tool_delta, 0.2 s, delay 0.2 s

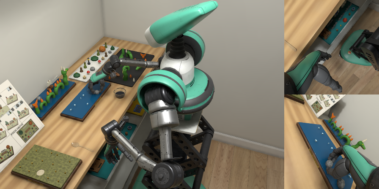R -262 994 1295, -9 100 -1, -98 -9 -18, 20, tips 15 27 124, 25 63 126, 6 61 125, -10 43 56, -22 42 51. L -79 1062 845, 54 78 -31, 60 -61 -51, 96, tips 15 12 123, 21 -106 124, 4 -106 125, -13 -107 122, -28 -104 102. Base. Camera 1035, 1 62 79, 100 -1 0

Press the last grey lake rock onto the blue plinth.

R500499510500501500485t502522493i497488496m499490496r500500500l500500500 L500500500 B500500500
